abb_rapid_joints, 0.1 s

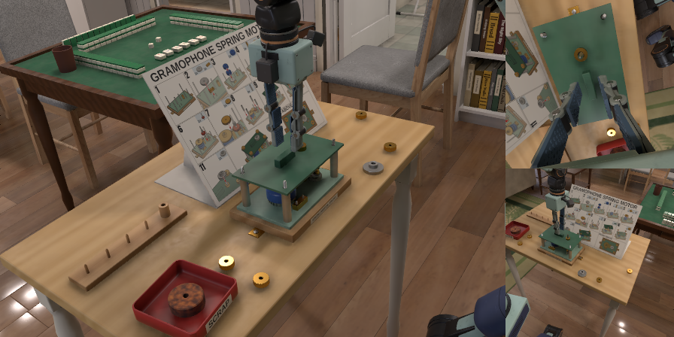R joints -30 28 -51 105 24 59 74, 483 -90 151, 0 -1 -100, -96 27 0, 31. Torso joints 281. Camera 189 698 611, 36 -77 -53, -92 -37 -10
MoveAbsJ [-29.5,27.9,-51.4,105.1,24.5,58.8,74.3], vmax, fine, tool0;
g_MoveTo 30.6;
Set_torso [281.1];

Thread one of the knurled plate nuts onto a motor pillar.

MoveAbsJ [-33.9,26.1,-52.1,105.7,22.9,59.5,78.6], vmax, fine, tool0;
g_MoveTo 41.4;
